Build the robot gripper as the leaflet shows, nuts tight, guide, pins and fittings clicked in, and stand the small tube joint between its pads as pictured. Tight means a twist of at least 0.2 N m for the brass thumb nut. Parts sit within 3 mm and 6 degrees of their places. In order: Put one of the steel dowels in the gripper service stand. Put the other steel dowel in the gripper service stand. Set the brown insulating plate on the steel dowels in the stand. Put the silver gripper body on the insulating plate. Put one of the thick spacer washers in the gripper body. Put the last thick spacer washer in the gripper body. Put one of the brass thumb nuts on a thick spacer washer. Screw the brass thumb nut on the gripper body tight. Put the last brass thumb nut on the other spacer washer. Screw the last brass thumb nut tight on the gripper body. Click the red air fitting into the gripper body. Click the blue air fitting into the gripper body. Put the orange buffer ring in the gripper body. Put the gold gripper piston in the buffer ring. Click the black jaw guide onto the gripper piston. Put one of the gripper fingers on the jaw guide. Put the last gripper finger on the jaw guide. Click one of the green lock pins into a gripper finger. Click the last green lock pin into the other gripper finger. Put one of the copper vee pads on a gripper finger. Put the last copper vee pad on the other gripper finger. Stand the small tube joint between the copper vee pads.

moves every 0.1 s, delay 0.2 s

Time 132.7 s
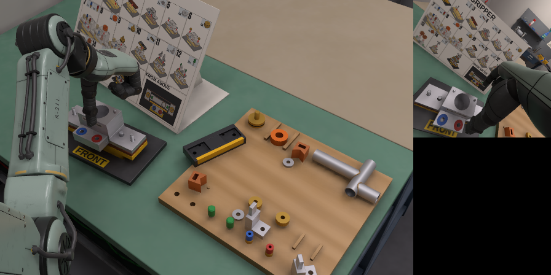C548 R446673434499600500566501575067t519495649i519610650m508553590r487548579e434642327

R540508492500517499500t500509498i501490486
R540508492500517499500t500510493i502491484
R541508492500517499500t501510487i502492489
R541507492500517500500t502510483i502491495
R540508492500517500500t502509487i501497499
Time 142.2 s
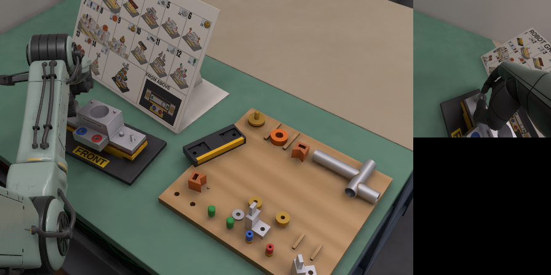C548 R418687448500600500490500599008t522536629i524573631m508553578r487551569e432639333

R500503499
R500504500
R500504501
hold
hold
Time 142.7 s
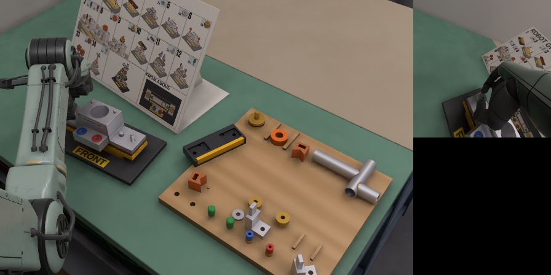C548 R417688447500600500490500599008t522536629i524573631m508553578r487551569e432639332

hold
R500504499
R500508499
R500508500
R500504500i500497498
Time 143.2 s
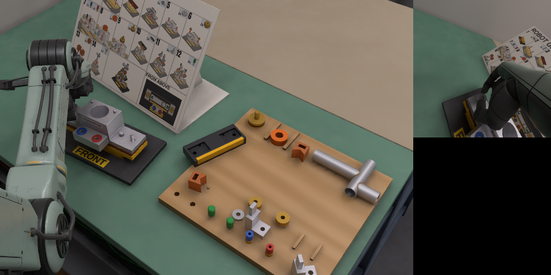C548 R417689447500600500490500599008t522536629i524573631m508553578r487551569e432639332

Rt500501500i500499500
R500500499t500499500i500501500
hold
Rt500498500i500501500
Ri500502500m500500501r500500501
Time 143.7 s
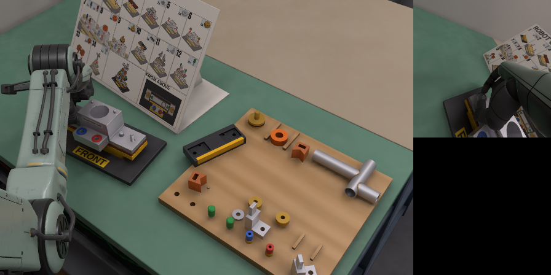C548 R417692447500600500490500599008t522536629i524574631m508553578r487551569e432639332

Rt500496500i499506500m500499505r500499505
Rt501494501i499508500m500499508r500499506
Rt501496500m500499508r500499507
Rm499500506r500499505
Rr500499504
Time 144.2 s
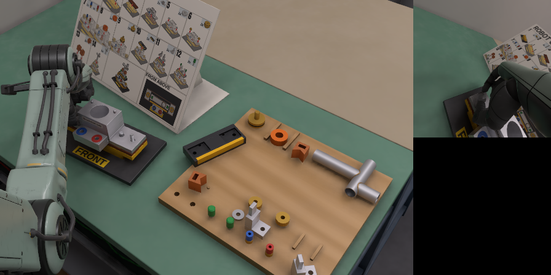C548 R417692447500600500490500599016t522531629i523580631m508552583r487550573e432639332

Rm500500502
Rm500500501
Rr500500501
hold
R500498500
R500489500
R500479500t500501500i500499500
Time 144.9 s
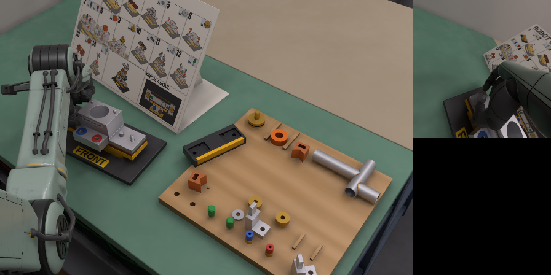C548 R417692447500600500490500599019t522530629i523583631m508552589r487548580e432639332

R501473500
R504472498
R512473492
R521475486499501500500
R531481479499502500500
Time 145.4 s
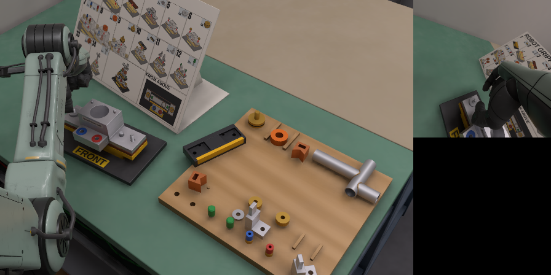C548 R419679446500600501490499599017t523530629i523582631m508552589r487548580e432639332

R539488474
R542495471499502500500
R543499471499502500500
R543503471499502500500
R543505471499502500500
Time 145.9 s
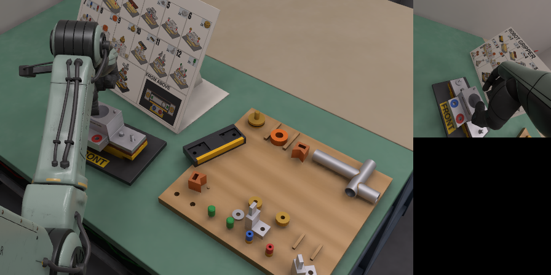C548 R438671433500600501493499600017t523531629i523582631m508552589r487548580e438643324

R542506471499502500500
R542506471499502500500
R543506471499502499500
R543506472500503499500
R542506472
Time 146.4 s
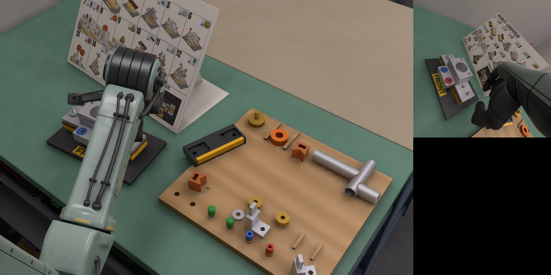C548 R461674417499600500497500600017t523531629i523582631m508552589r487548580e442647311

R542507471499502500500
R542506472499502500500
R542506472499502499500
R542506472499503499500
R542507472
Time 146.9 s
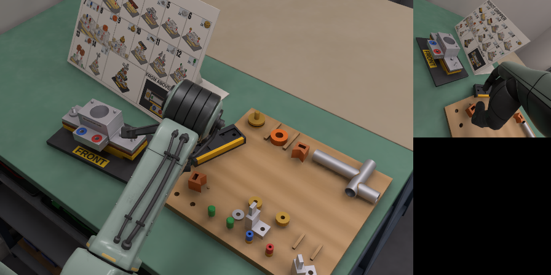C548 R484677401499600501501499600017t523531629i523582631m508552589r487548580e445648302

R541510472499502500500
R539512475
R528517482500502499500
R517521489
R507525494
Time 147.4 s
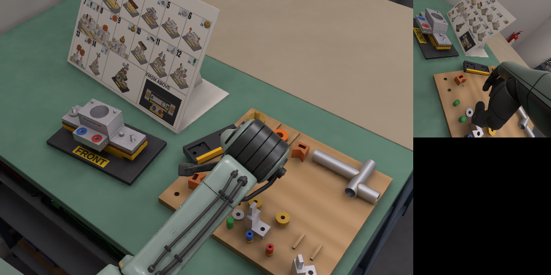C548 R506682386499600501504499600017t523531629i523582631m508552589r487548580e448648299

R501525499
R499516500
hold
R500500500
hold
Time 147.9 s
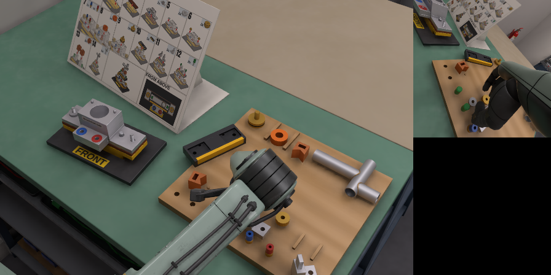C548 R509693384500600500505500600017t523531629i523582631m508552589r487548580e448648298

R499500501t500498500i500502500
R498500507t499495500i499505500
R498500513t499492501i499508501
R498500516t497490507i498510507
R497500517t497489513i497511512
R497500517t498489515i498510515
